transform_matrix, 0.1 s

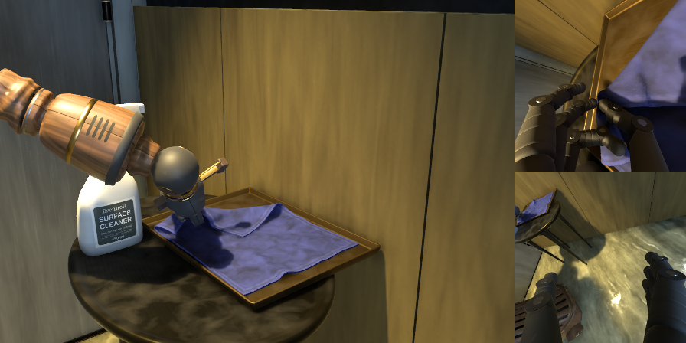R 535 -330 741, 33 71 -62, 73 -61 -31, 126, tips 0 -75 145, 23 74 147, 0 74 147, -23 74 147. L 389 602 664, -16 79 -59, 58 -41 -70, 1, tips 0 7 143, 23 -30 147, 0 -11 145, -23 22 97. Camera 676 -348 1063, -14 94 -32, 99 15 -1
right matrix: 0.594 0.732 0.332 0.535 0.348 -0.607 0.714 -0.330 0.725 -0.309 -0.616 0.741; gripper: 0.126; thumb: 0.000 -0.075 0.145; index: 0.023 0.074 0.147; middle: 0.000 0.074 0.147; ring: -0.023 0.074 0.147
left matrix: 0.795 0.585 -0.161 0.389 0.458 -0.406 0.791 0.602 0.397 -0.702 -0.591 0.664; gripper: 0.001; thumb: 0.000 0.007 0.143; index: 0.023 -0.030 0.147; middle: 0.000 -0.011 0.145; ring: -0.023 0.022 0.097

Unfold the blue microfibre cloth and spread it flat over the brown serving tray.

right matrix: 0.594 0.732 0.332 0.535 0.348 -0.607 0.714 -0.330 0.725 -0.309 -0.616 0.740
left matrix: 0.772 0.569 -0.283 0.383 0.559 -0.397 0.728 0.607 0.302 -0.720 -0.625 0.663; gripper: 0.000; thumb: 0.000 -0.004 0.137; middle: 0.000 0.001 0.140
